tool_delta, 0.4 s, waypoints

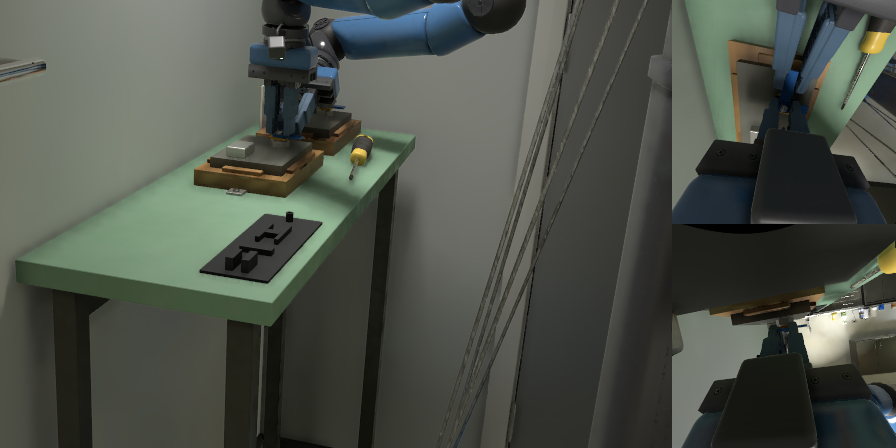R -53 310 1411, -24 50 -83, 96 0 -28, 15. L -66 304 1365, 0 100 0, 97 0 -26, 17. Base. Camera 376, 2 32 95, 100 -6 0

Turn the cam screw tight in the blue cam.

R500500500500500500495 L500500500500500391500 B500500500
